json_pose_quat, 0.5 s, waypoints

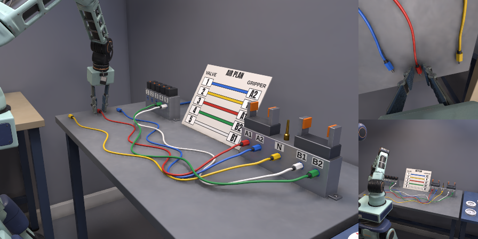R 476 368 24, -1 26 -97, -100 -4 0, 29. Base. Camera 19 -992 422, 51 80 -31, 84 -54 0
{"arm": {"position": [0.476, 0.368, 0.024], "rotation": [0.089, -0.715, 0.687, 0.096], "gripper": 0.029}, "base": [0.000, 0.000, 0.000]}

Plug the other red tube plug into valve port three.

{"arm": {"position": [0.476, 0.369, 0.023], "rotation": [0.089, -0.715, 0.687, 0.097], "gripper": 0.000}}
